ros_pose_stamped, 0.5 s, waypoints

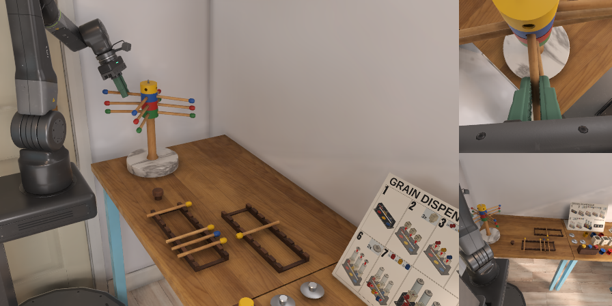R 379 164 277, 30 -26 -92, -65 -76 0, 9. Camera -113 -1326 800, 48 76 -44, 85 -52 2
pose: {position: {x: 0.3788, y: 0.1637, z: 0.2770}, orientation: {x: 0.918, y: -0.339, z: 0.192, w: 0.072}}
gripper: {position: 0.0086}

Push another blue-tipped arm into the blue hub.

pose: {position: {x: 0.3853, y: 0.1586, z: 0.2779}, orientation: {x: 0.918, y: -0.339, z: 0.193, w: 0.072}}
gripper: {position: 0.0000}
